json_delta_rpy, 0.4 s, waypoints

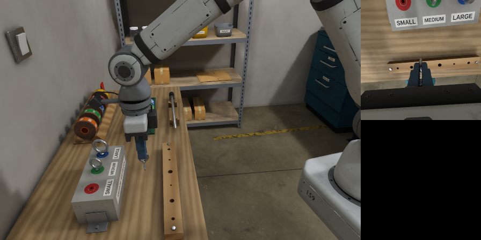R 573 -188 159, 0 0 -100, -17 -99 0, 4. Base. Camera 588 312 535, -20 -84 -50, -97 25 -4

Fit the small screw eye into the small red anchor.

{"arm": {"position": {"x": 96.5, "y": 3.0, "z": -0.2}, "rotation": {"roll": 0.0, "pitch": -0.3, "yaw": 0.0}, "grip": 0.00}, "base": {"forward": 0.2, "left": 0.0, "turn_left": 0.0}}
